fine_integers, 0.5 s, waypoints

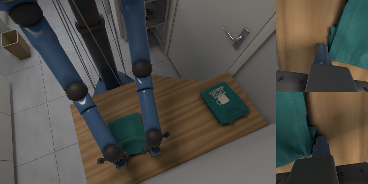R 679 -81 21, 15 8 -98, 99 2 16, 0. L 683 77 21, 15 -8 -99, -99 -1 -15, 0. Base. Camera 763 8 987, -42 12 -90, 36 93 -4
67873,-8052,2055,21525,21997,2565,0,68315,7739,2088,-21823,21761,-2507,0,0,0,0

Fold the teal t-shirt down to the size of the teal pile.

66744,-8133,2067,21540,21998,2554,0,67260,7774,2080,-21823,21767,-2496,32,-18,-1,0
